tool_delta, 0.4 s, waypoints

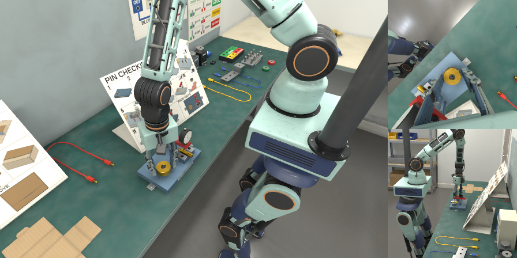R -94 571 436, 0 100 0, -89 0 -47, 55. Base. Camera 636, 1 68 73, 100 -1 0

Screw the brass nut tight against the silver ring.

R500500500500500423482 B500500500
